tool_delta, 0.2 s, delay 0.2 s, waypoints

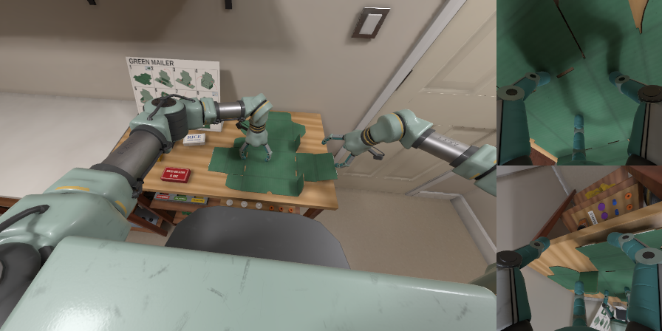R 363 542 429, -20 91 36, -89 -2 -45, 101, tips 0 -58 147, 54 23 146, -50 29 147. L 32 589 456, 0 100 -1, 11 1 99, 99, tips 0 58 146, 49 -29 147, -49 -29 147. Base. Head 6 56. Camera 1457, 0 83 55, 100 0 0

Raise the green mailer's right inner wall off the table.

R469530481495496503501t500500499i490514500m500500500 L501499511499501500510t500500500i506498500m491498499 B500500500
